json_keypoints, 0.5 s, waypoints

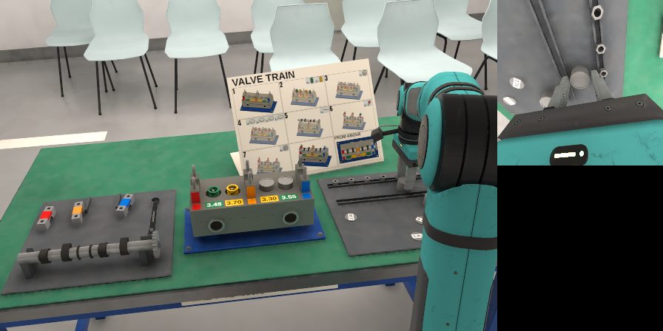R 725 -150 815, 0 0 -100, 99 11 0, 41. Camera -269 224 1500, 85 3 -53, 0 -100 -5
{"arm": {"points": [725.0, -150.0, 935.2, 694.3, -153.2, 815.3, 755.2, -146.8, 815.1]}}

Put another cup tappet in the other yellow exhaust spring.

{"arm": {"points": [723.5, -150.5, 931.4, 713.8, -151.5, 811.3, 734.9, -149.2, 811.5]}}
